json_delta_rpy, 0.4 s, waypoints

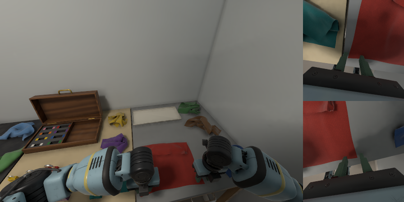R 349 -258 850, 0 0 -100, 1 -100 0, 36. L 342 -2 848, 1 1 -100, 0 -100 -1, 36. Base. Head -7 34. Camera 163 -11 1401, 82 -10 -57, -12 -99 0

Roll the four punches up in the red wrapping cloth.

{"right": {"position": {"x": -1.3, "y": -0.7, "z": -16.0}, "rotation": {"roll": 0.1, "pitch": 0.4, "yaw": 0.0}}, "left": {"position": {"x": -2.6, "y": 0.1, "z": -15.9}, "rotation": {"roll": -0.1, "pitch": 0.3, "yaw": -0.4}}, "base": {"forward": 0.1, "left": 0.0, "turn_left": 0.0}}
